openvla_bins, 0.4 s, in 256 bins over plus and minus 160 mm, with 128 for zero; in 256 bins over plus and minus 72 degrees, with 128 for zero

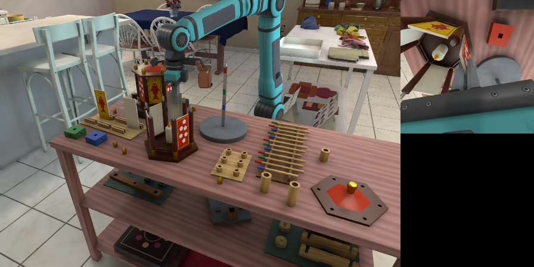R -90 -126 1019, 0 86 51, 21 -50 84, 3. Camera 1336, 0 -86 -51

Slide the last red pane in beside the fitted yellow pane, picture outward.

127 139 130 128 128 128 0
